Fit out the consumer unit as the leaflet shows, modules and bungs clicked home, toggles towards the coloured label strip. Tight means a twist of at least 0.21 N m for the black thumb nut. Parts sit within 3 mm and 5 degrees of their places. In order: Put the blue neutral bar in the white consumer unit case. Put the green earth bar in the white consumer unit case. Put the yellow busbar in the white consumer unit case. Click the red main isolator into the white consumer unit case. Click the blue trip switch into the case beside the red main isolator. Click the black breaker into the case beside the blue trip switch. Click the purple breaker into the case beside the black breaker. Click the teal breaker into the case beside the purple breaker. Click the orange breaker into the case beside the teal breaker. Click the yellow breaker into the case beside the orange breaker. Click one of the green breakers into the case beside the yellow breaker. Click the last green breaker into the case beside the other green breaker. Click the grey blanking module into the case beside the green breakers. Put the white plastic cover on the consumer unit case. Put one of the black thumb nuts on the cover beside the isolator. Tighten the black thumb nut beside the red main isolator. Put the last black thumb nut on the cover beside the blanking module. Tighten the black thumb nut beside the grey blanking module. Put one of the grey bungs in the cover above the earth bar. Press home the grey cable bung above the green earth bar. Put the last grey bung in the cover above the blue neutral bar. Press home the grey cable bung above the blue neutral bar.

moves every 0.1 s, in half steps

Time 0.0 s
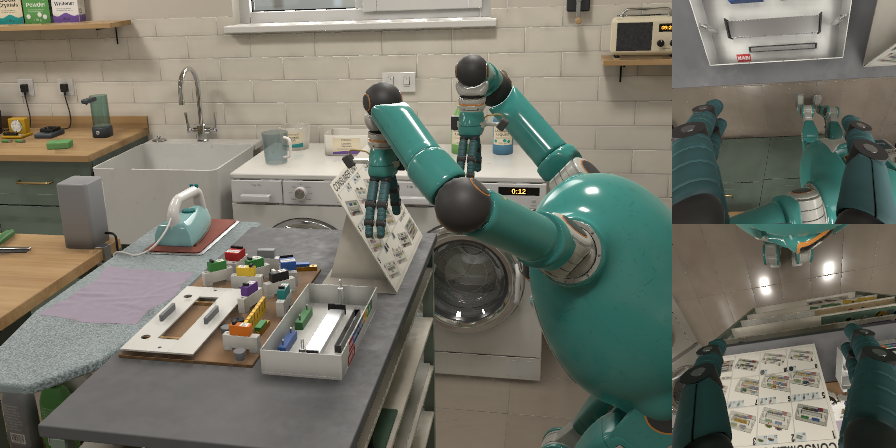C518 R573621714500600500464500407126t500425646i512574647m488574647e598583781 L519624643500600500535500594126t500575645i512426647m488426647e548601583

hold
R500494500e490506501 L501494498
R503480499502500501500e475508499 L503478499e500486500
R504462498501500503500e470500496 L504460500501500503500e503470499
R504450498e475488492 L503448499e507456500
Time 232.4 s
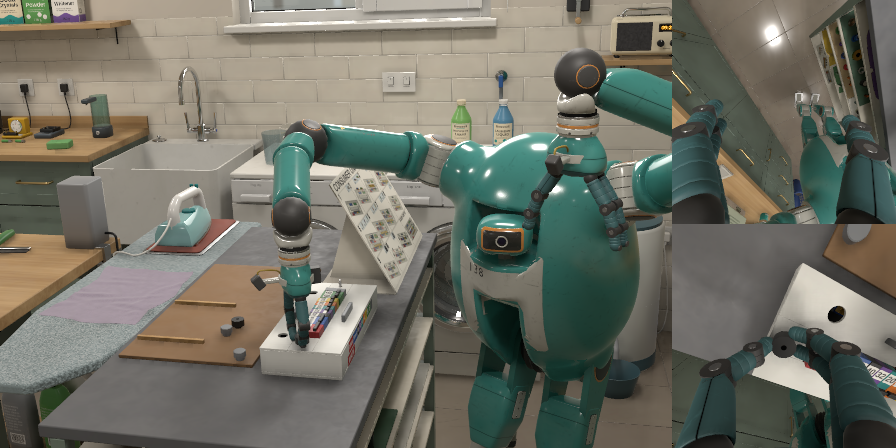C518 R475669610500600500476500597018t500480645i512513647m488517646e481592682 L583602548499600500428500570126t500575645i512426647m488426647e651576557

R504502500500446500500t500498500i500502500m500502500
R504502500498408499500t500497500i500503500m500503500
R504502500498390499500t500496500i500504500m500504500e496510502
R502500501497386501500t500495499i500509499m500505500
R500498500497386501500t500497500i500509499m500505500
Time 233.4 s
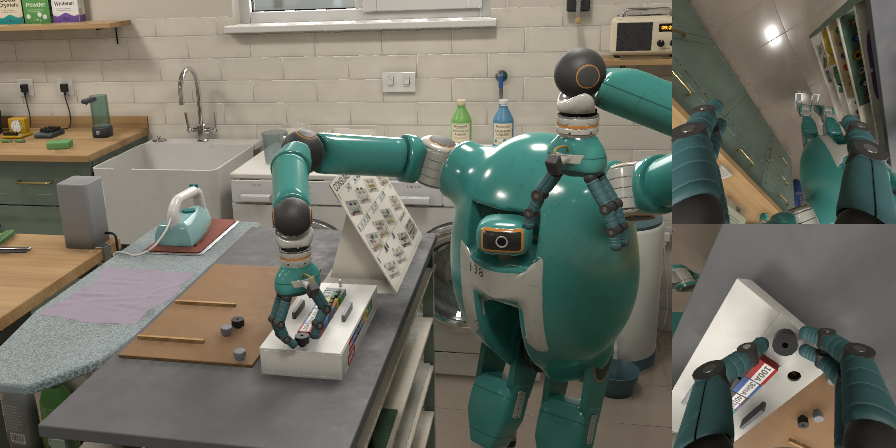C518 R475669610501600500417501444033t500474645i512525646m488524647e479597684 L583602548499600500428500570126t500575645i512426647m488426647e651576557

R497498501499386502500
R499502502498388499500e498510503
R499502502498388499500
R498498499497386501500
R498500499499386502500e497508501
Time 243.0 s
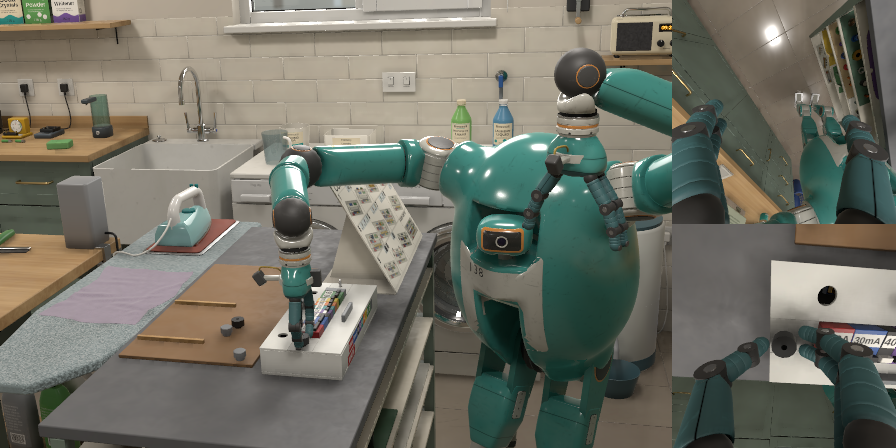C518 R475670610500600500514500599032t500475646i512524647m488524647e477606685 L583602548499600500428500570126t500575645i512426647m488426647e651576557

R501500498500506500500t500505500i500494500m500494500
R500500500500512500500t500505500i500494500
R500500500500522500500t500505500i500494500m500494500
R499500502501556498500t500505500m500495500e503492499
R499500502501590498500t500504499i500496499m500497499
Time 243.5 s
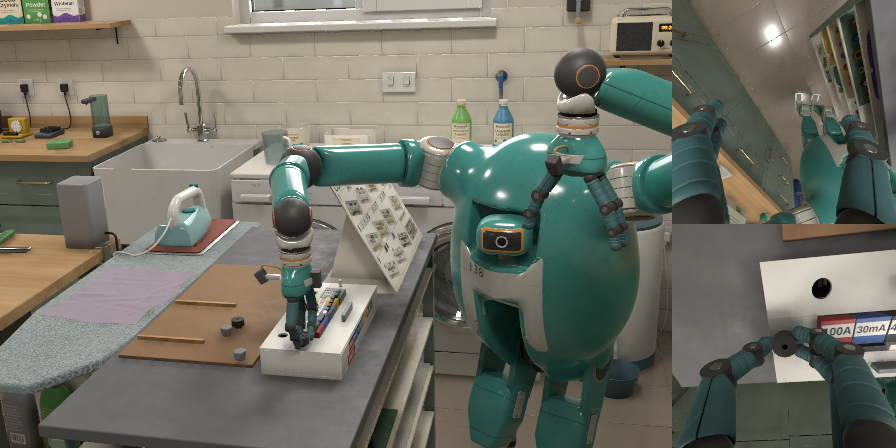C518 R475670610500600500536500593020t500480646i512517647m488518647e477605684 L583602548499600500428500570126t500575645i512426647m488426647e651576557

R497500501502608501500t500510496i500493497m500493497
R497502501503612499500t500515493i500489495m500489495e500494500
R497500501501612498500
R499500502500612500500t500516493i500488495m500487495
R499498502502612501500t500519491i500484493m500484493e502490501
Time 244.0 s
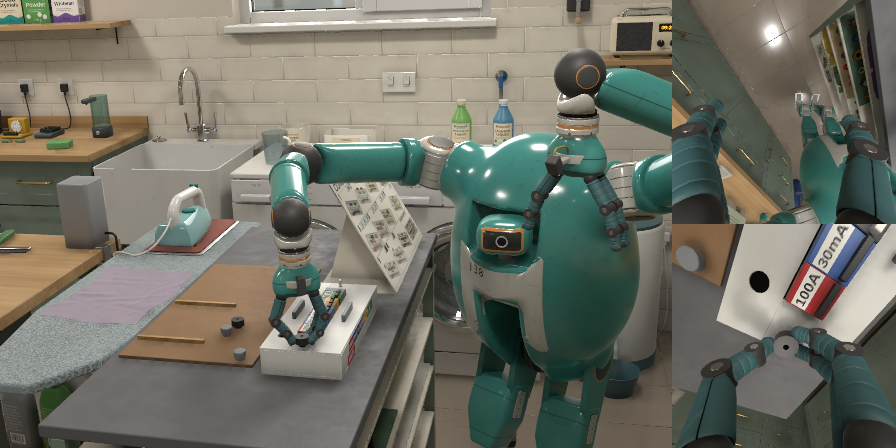C518 R475670610500600500598500518017t500483645i512516646m488517646e477604685 L583602548499600500428500570126t500575645i512426647m488426647e651576557

R499500502503612499500t500520491i500483493m500483493
R499500502501612498500
R499498502500612500500m500483493e502490501
R499498502503612499500
R499498502503612499500
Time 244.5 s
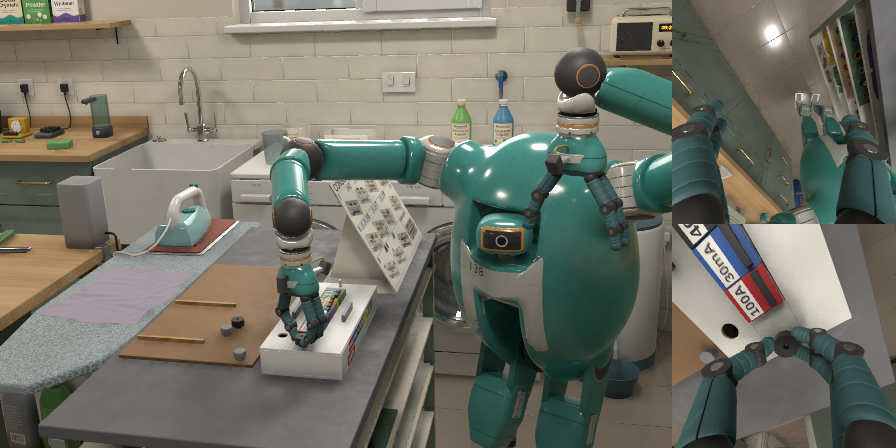C518 R475670611500600500566500425016t500483645i512516646m488517646e478602685 L583602548499600500428500570126t500575645i512426647m488426647e651576558

R499500502500612500500e500490500
R499500502500612500500
R497498501503612499500
R497498501503612499500e502490497
R497500501503612499500
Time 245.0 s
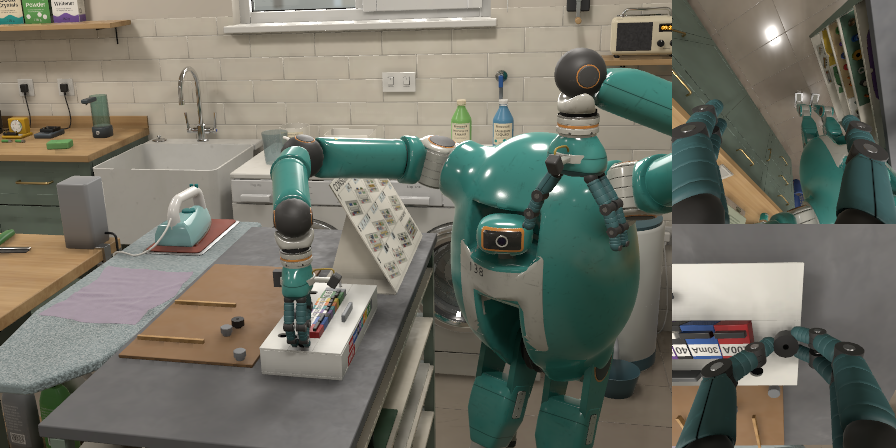C518 R476670610500600500469500405016t500483645i512516646m488517646e478600684 L583602548499600500428500570126t500575645i512426647m488426647e651576557

R497500501501614498500
R497500501502614501500e503486499
R497500501502612501500
R497500501503612499500
R496500502501612498500e504488498
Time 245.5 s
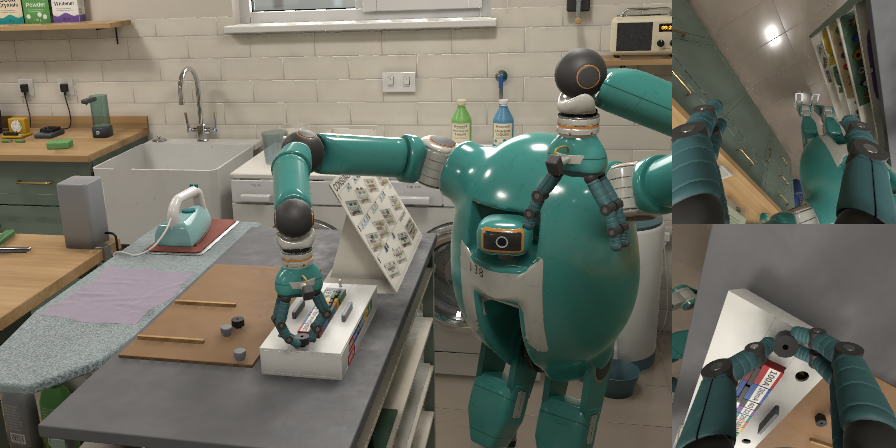C518 R476670610500600500402500479016t500483645i512515646m488517646e479598684 L583602548499600500428500570126t500575645i512426647m488426647e651576557

R496500502503612499500
R499500502503612499500
R499500502503612499500
R499500502501612498500e504486498
R499500502501612498500
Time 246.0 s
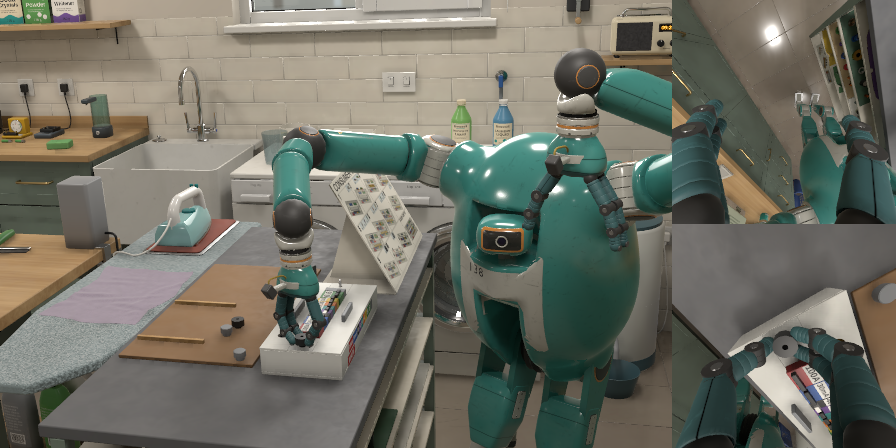C518 R475670610501600500432500574016t500482645i512515646m488516646e480595683 L583602548499600500428500570126t500575645i512426647m488426647e651576557

R499500502503604499500
R499500502502566501500
hold
R501500503500504500500
hold
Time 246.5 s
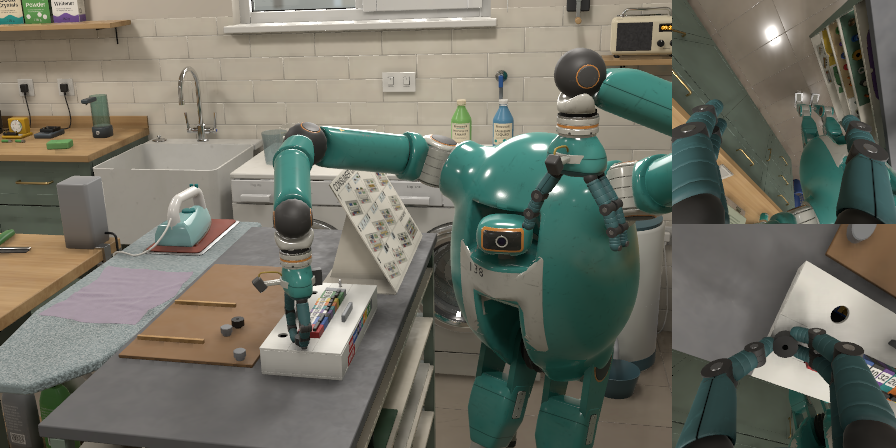C518 R475670610500600500476500597016t500482645i512515646m488516646e480593682 L583602548499600500428500570126t500575645i512426647m488426647e651576557

hold
R501500503500496500500t500516493i500488495m500488496
R501500503500484500500t500506498i500496499m500496499
R501500503500446500500t500499500i500501500m500501500e500502500
R501500503500408500500t500498500i500502500m500502500
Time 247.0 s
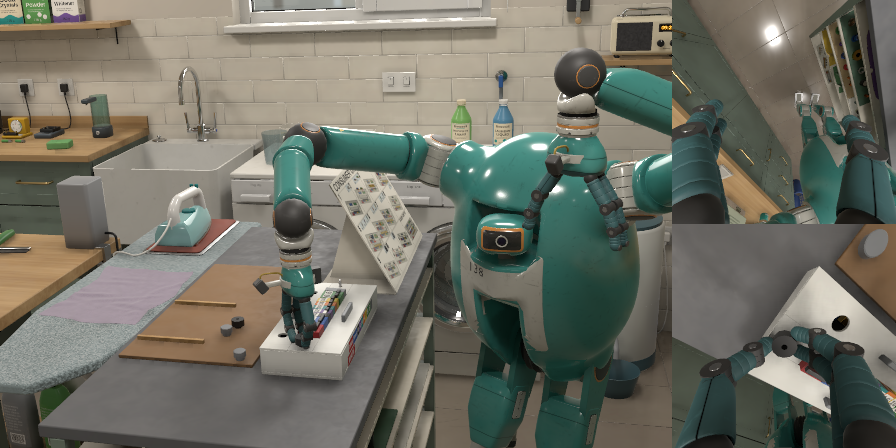C518 R475670610500600500460500592018t500481645i512515646m488517646e480593682 L583602548499600500428500570126t500575645i512426647m488426647e651576558

R502500501500390500500t500498500i500504500m500504500
R502500501498388499500t500497500i500504500m500505500e495510504
R502500501498388499500t500496500i500507500m500506500
R499500502497386501500t500495499m500504500
R499500502497386501500t500498500e497508505
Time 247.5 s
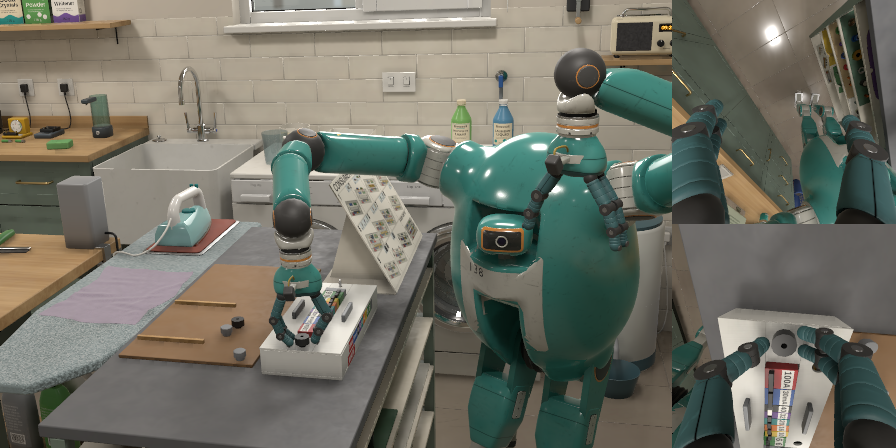C518 R475670610501600500400501502032t500475645i512523646m488523646e479597683 L583602548499600500428500570126t500575645i512426647m488426647e651576557

R501500503499388502500
R500498500499388502500
R500500500499388502500
R499500502498388499500e496506502
R499500502498386499500
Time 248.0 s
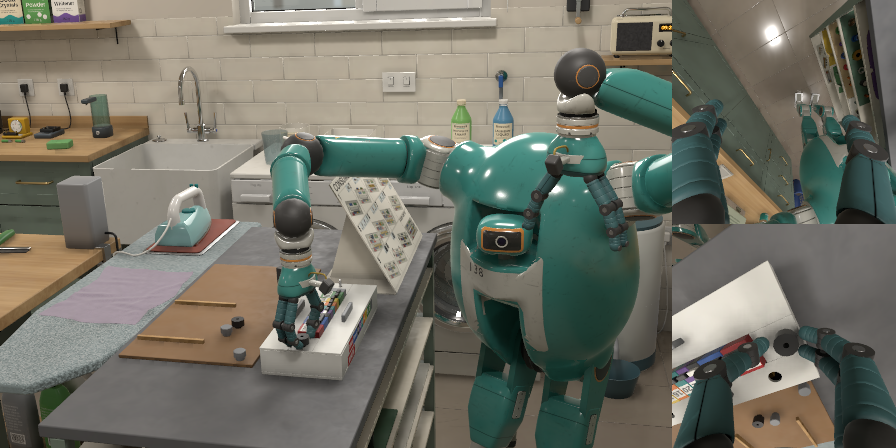C518 R475670611501600500448501414032t500475645i512524646m488524646e478599684 L583602548499600500428500570126t500575645i512426647m488426647e651576557

R497500501497386501500
R498498499499388502500e499506502
R498500499499388502500
R498500499499388502500
R497502501500388500500e500506500
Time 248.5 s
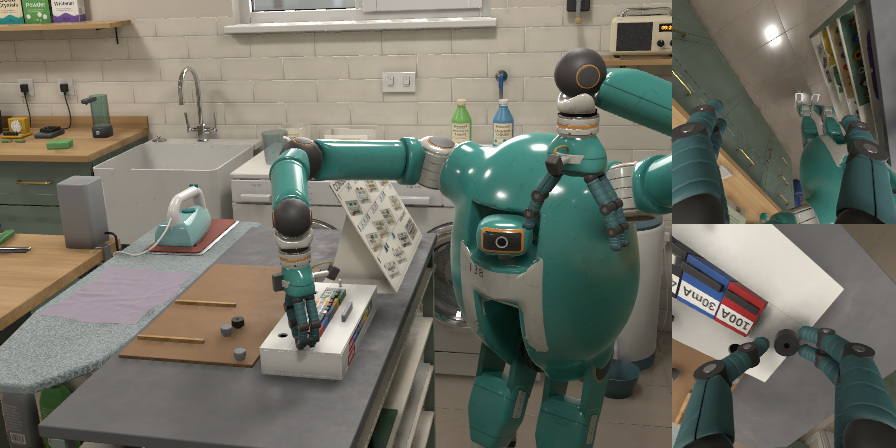C518 R475670611500600500548500412032t500475645i512524646m488524646e477602685 L583602548499600500428500570126t500575645i512426647m488426647e651576557

R498500499498386499500
R501500498497386501500
R500502500499388502500e500506500
R500500500499388502500
R499498497499388502500
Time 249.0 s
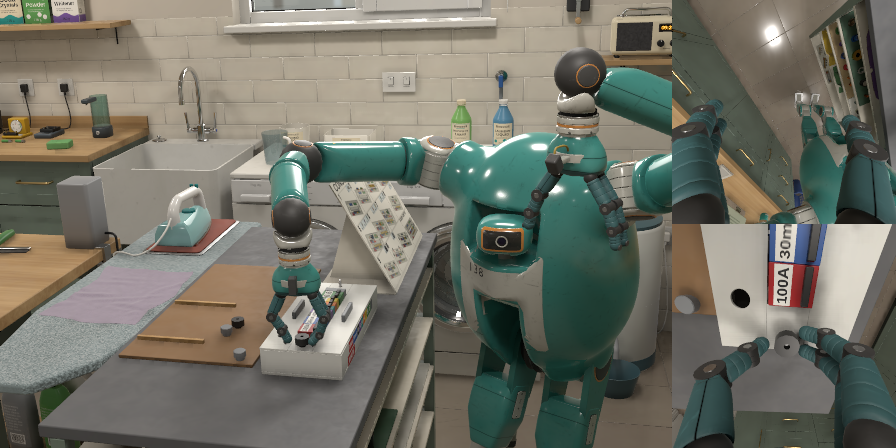C518 R475670610500600500599500488032t500475645i512524646m488524646e477603685 L583602548499600500428500570126t500575645i512426647m488426647e651576557

R501502498500386500500e499506497
R501500498498386499500
R501500498497388501500
R500498500497388501500e502502501
R501500498499388502500
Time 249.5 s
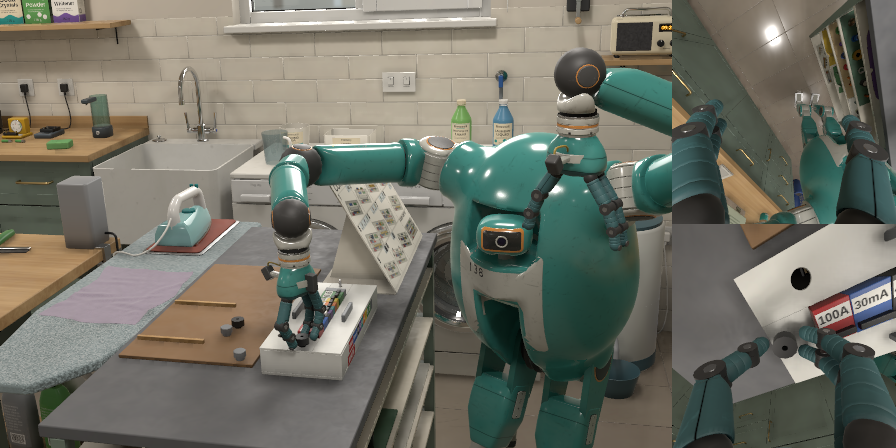C518 R475670610501600500560499580032t500475645i512524646m488524646e477605685 L583602548499600500428500570126t500575645i512426647m488426647e651576557

R501500498499394502500
R502504501500434500500
R500500500500476500500
hold
hold
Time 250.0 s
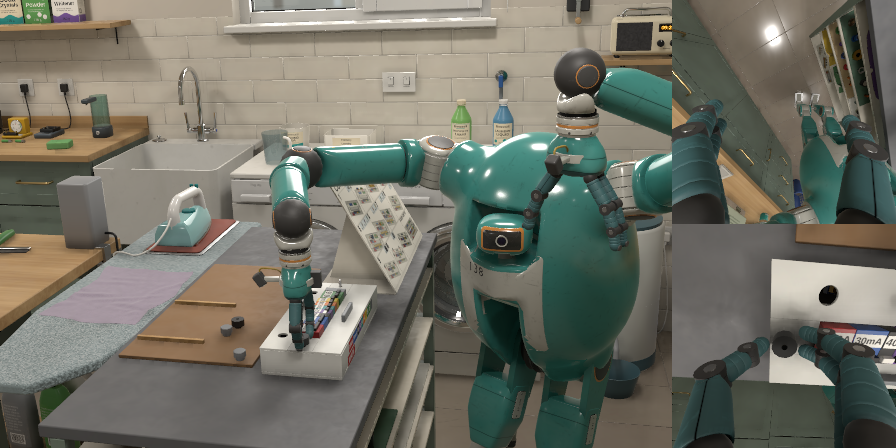C518 R475670610500600500513499599032t500475645i512524646m488524646e477606684 L583602548499600500428500570126t500575645i512426647m488426647e651576558

R500500500500502500500t500504500i500496500m500497500
R498500499500506500500t500505500i500490500m500491500
R498500499500512500500t500505500
R500498500500522500500t500505500i500495500m500496500
R500498500500556500500t500505500i500497500m500501500e499490502
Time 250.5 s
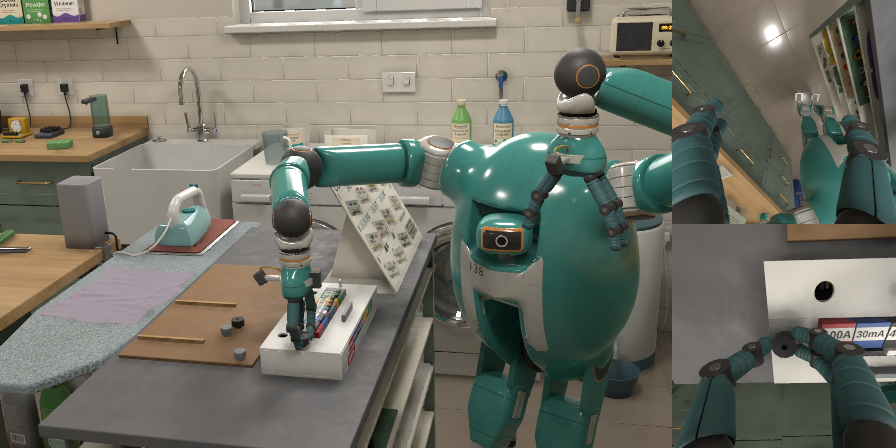C518 R475670610500600500528500596020t500480646i512516647m488519647e477606684 L583602548499600500428500570126t500575645i512426647m488426647e651576558

R499500502500592500500t500504499i500497499m500496499
R499500502501608498500t500512495i500491496m500489496
R499500502501610498500t500517492i500486494m500484494e502492501
R499500502503612499500t500518491i500485494m500484494
R499500502502612501500t500520491i500484494m500483494
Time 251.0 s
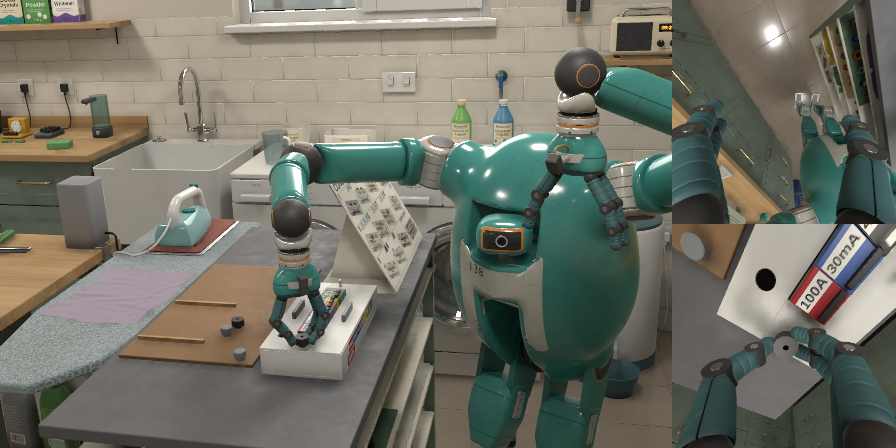C518 R475670610500600500596500529016t500483645i512515646m488517646e477604685 L583602548499600500428500570126t500575645i512426647m488426647e651576558

R499500502500612500500t500520490i500483493m500482493
R499498502501612498500e500490500
R499498502501612498500
R498498499503612499500
R498498499503612499500e503490499
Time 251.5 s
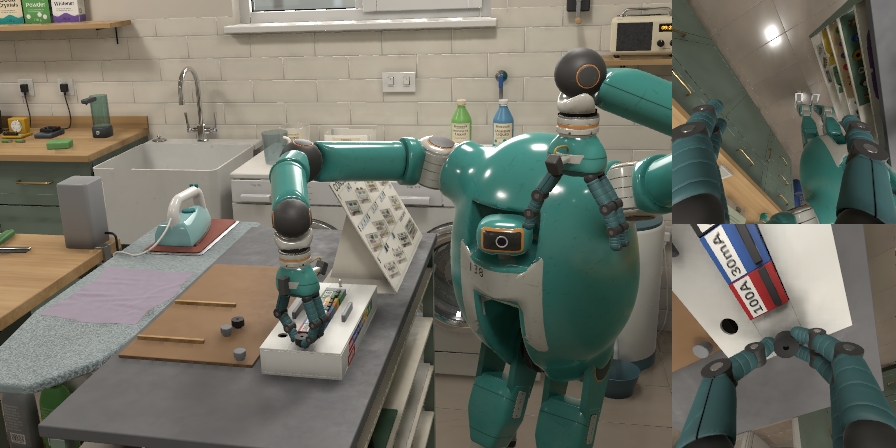C518 R475670611501600500573500432016t500483644i512515646m488517646e477603685 L583602548499600500428500570126t500575645i512426647m488426647e651576557

R497498501502612501500
R497500501502612501500
R497500501500612500500e502490501
R497498501500614500500
R497498501503614499500
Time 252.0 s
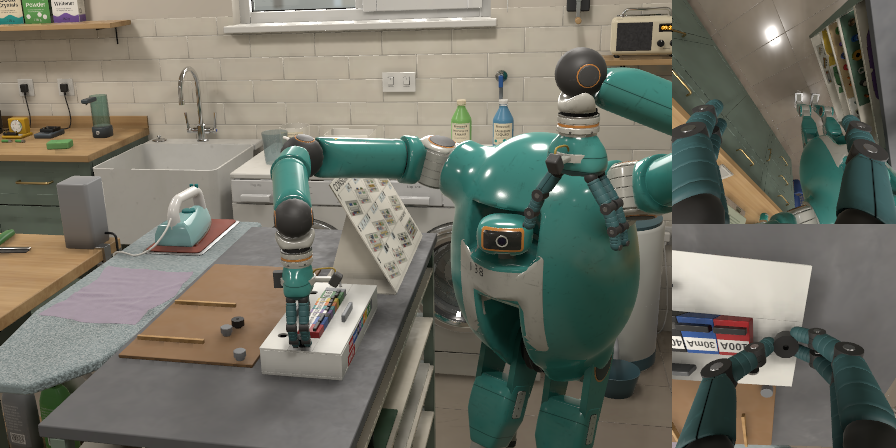C518 R476670610500600500478500402016t500483644i512515646m488517646e478600685 L583602548499600500428500570126t500575645i512426647m488426647e651576558

R497500501503612499500
R496500502503612499500e501488498
R496500502501612498500
R496500502503612499500
R496500502503612499500e504488498
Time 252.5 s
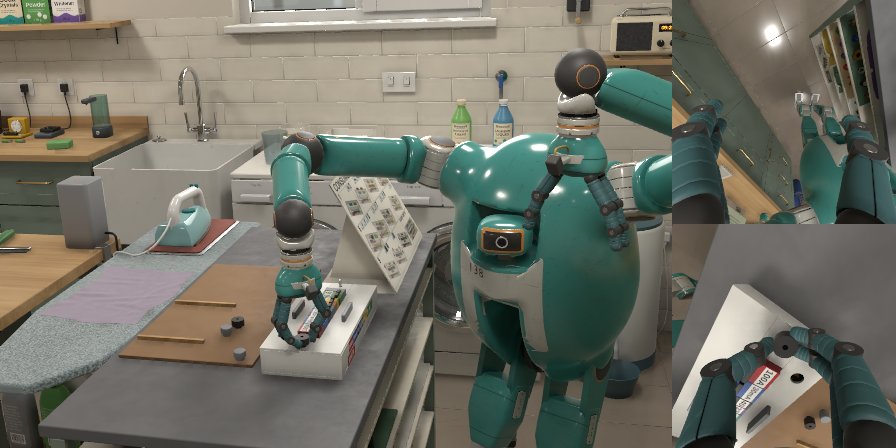C518 R476670610500600500405500469016t500482645i512514646m488517646e478599684 L583602548499600500428500570126t500575645i512426647m488426647e651576557

R498500503503614499500
R498500503503614499500
R498500503503612499500e504488498
R498500503501612498500
R499500502501612498500
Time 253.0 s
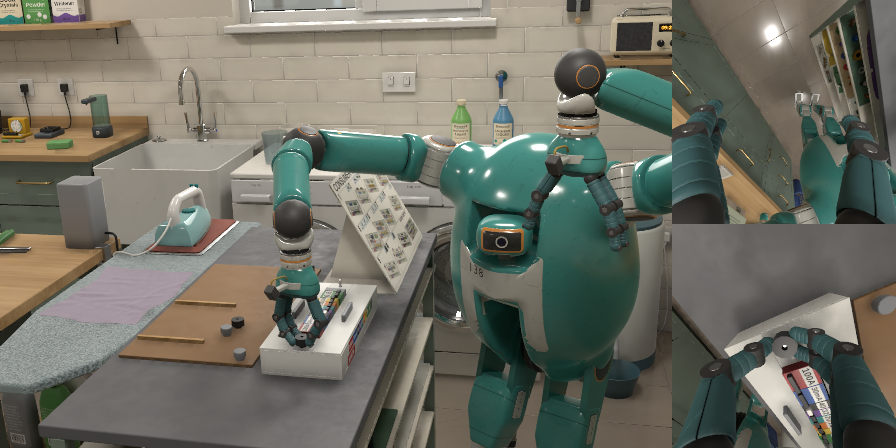C518 R475670610500600500419500558016t500482645i512514646m488516646e479595683 L583602548499600500428500570126t500575645i512426647m488426647e651576557

R499500502503612499500e507486497
R499500502503604499500
R501500503501566498500
R501500503500524500500
R502500501500504500500t500519492i500487495m500486495
